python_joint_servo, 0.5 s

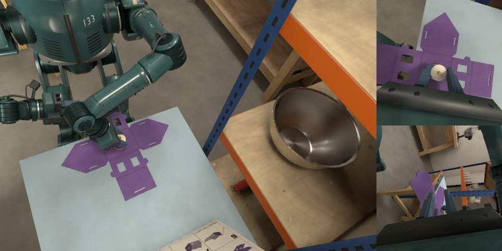R joints 55 61 -68 135 -65 30 -136, 311 -20 73, -1 95 -30, -1 30 95, 25. L joints 109 6 -110 85 -76 102 -12, 444 67 47, -3 46 -89, 100 8 1, 36. Torso joints 232. Base. Camera 845 12 824, -42 32 -85, 36 92 16
right.servo_j([0.961, 1.073, -1.194, 2.350, -1.129, 0.522, -2.381])
right.gripper.move(0.025)
left.servo_j([1.900, 0.110, -1.913, 1.486, -1.321, 1.779, -0.211])
left.gripper.move(0.036)
torso.move(0.232)
base.move(0.000, 0.000, 0.000)

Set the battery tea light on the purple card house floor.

right.servo_j([0.444, 1.084, -0.820, 2.329, -0.691, 0.530, -2.959])
left.servo_j([1.884, 0.105, -1.918, 1.499, -1.319, 1.765, -0.169])
left.gripper.move(0.028)
